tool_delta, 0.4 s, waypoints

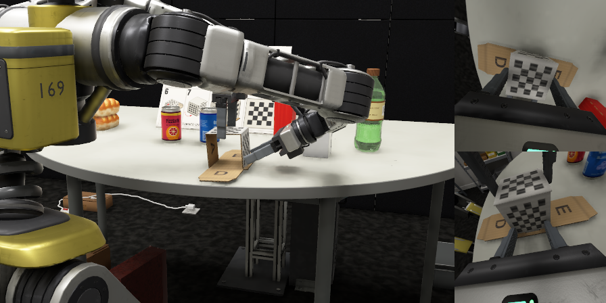R 64 305 1167, -84 50 23, 26 0 97, 56. L 0 248 1186, -3 100 1, 26 -1 97, 82. Base. Camera 338, 0 25 97, 100 -1 0

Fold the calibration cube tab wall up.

R499500500500500500500 L496498504501502500478 B500500500
